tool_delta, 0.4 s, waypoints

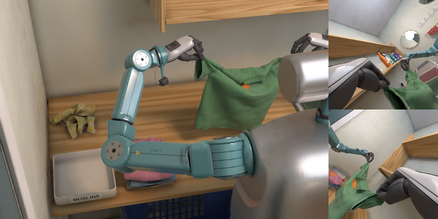R 453 901 1368, -68 72 10, -72 -69 10, 0, tips 15 39 124, 22 48 125, 3 48 126. L 122 842 1273, 66 64 40, -55 77 -33, 0, tips 12 -47 123, 21 -46 124, 3 -50 126. Base. Camera 1234, 1 64 77, 100 -1 0

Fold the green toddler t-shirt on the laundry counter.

R482504447491491509500t505534483i496478488m503487493 L477497498500489492500t507471483i498520490m503513493 B500500500
